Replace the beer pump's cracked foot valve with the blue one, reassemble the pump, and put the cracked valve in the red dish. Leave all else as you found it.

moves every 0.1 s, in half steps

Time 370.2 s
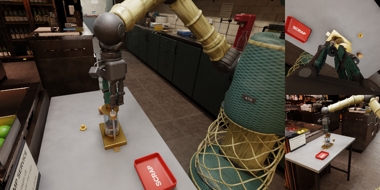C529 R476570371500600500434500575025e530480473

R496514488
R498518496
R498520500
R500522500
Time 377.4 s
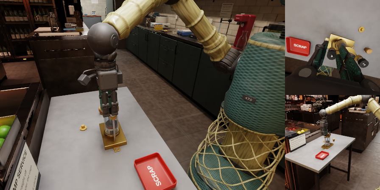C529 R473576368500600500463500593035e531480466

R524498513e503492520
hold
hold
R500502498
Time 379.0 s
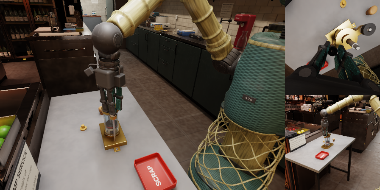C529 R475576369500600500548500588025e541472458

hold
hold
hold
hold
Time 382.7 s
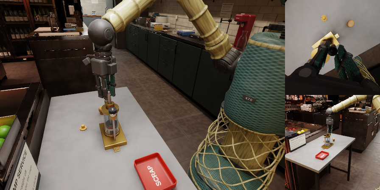C529 R465576394501600499552500585025e538470477

hold
R502496498
R502492498
R500480500500500502500
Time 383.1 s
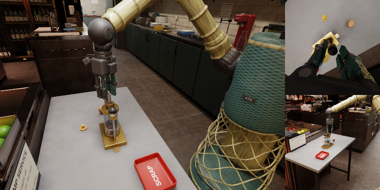C529 R465575394501600499552500586036e539470477

R500462500502500502500
R500434502
R498418508
R481436537
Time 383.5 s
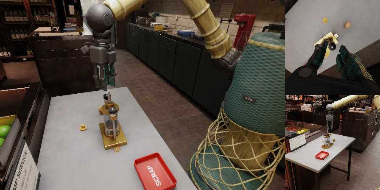C529 R464563395500600500551500586036e542467479

R462468569
R451496586
R451510586
R460532575
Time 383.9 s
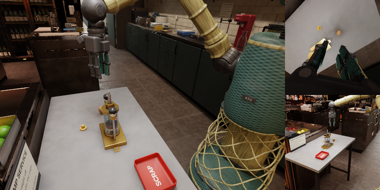C529 R455560412500600500552500586036e541468490

R468556561502500500540
R479582537502500500540
R489596516500500502540
R498600504500500502526
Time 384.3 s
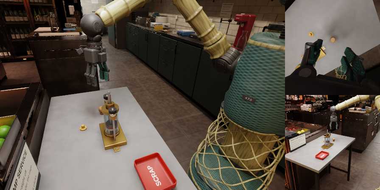C529 R450576421500600500552500586077e535474493

R502596500
R500596500
R500590500
R502570500
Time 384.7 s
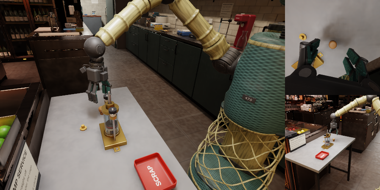C529 R450597421500600500552500586080e529480490

R502544500
R502518498
R502504498
hold
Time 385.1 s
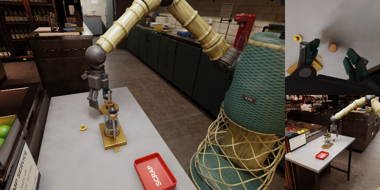C529 R450603421499600500552500586080e527482489

R500500500
R500502500500500500472
R500512500
R500526500
R500540500
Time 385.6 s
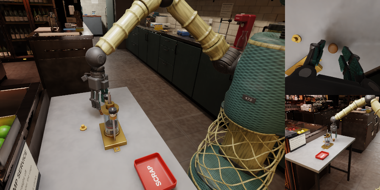C529 R450606421500600500552500586052e526484488

R500544500
R502536502
R502526500
R502512500
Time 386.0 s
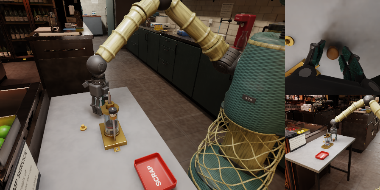C529 R450614421500600500552500586052e524487487

R500504500500500500460
R500502500500500500460
R500502498500500500460
R502500498500500500469
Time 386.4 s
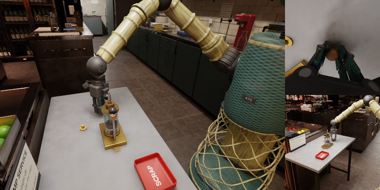C529 R450615421500600500552500586030e523487487

hold
hold
hold
R500480500
R500456500
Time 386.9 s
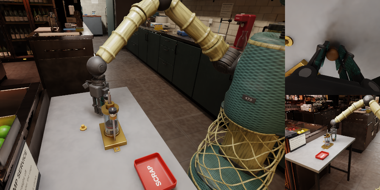C529 R450614421500600500552500586030e524487487

R502428500
R502410500
R502400498
R502398498
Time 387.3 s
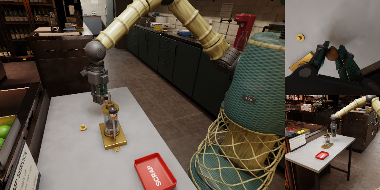C529 R450596421499600500552500586030e530480491

R500398500
R500398498
R506398490
R513402480
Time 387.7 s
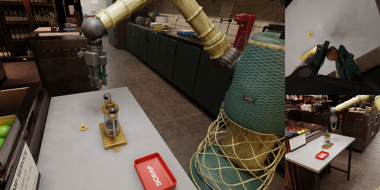C529 R450574420500600500552500586030e536473493

R523414463
R534430443
R542452427
R549474418
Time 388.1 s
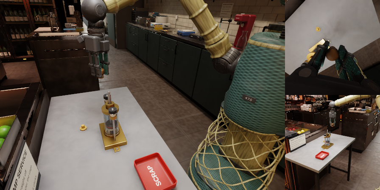C529 R457559409500600500552500586030e542467487

R551492412
R551502414
R551504416
R547502421
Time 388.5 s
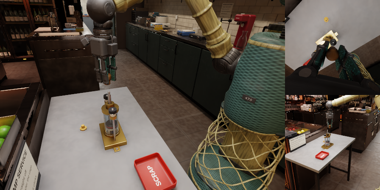C529 R468558391500600501552499586030e546464475

R536502437
R523502459
R513502480
hold
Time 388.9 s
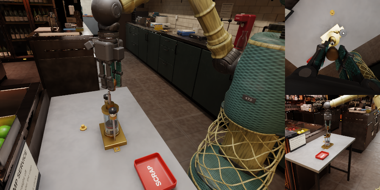C529 R473558381500600501552500586030e547464469

hold
hold
R490500504
R480502505
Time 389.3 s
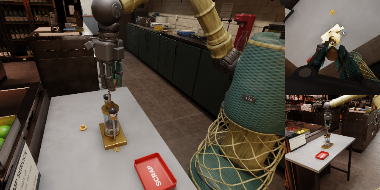C529 R473558381500600500551500586030e547464469

R482508505
R490514502
R498518500
R500520500
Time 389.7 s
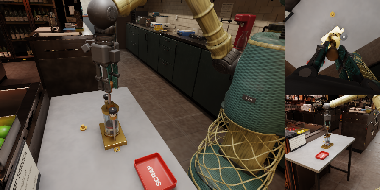C529 R470561382500600500551500586030e545466468

R500520500
R500520500
R502520500
R502526500
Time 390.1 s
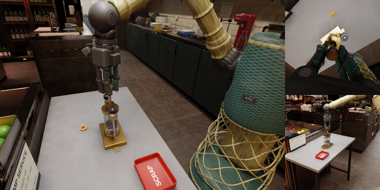C529 R470564382499600500552500586030e544466468

R500528500
hold
hold
R500516500
R500506500
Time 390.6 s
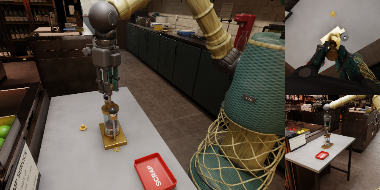C529 R470564382499600500551500586029e544466468

R500496500
R502488500
R502486500500500500500
hold
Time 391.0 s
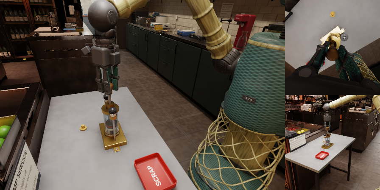C529 R470563382500600500551500586029e545466468

hold
hold
R502510500
R502520500
R500518500
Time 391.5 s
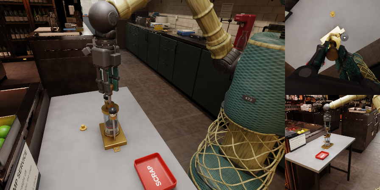C529 R470564382499600500551500586029e544466468

hold
hold
R500512500500500500522
R500510500
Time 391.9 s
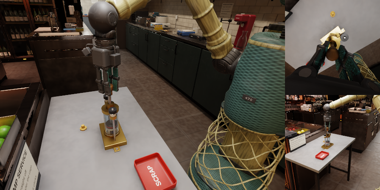C529 R470564382500600500551500586034e544466468

hold
R502496500
R504476500
R500458500
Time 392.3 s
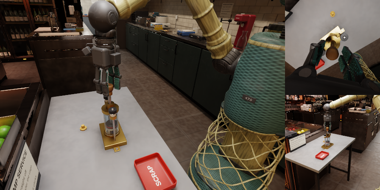C529 R470562382500600500551500586052e544466469

R494436502
R482424505
R452450512
R417490519
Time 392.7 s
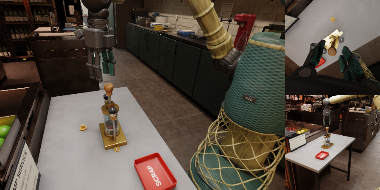C529 R463550384499600500551501586052e545465470

R399518525
R399526525
R411536523
R421554520500500500528
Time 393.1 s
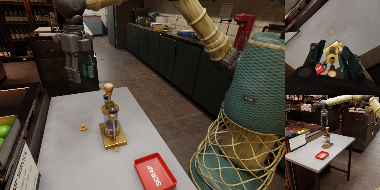C529 R442556389500600500552500586052e534477467

R442578514
R462594509
R484600503
R498602502
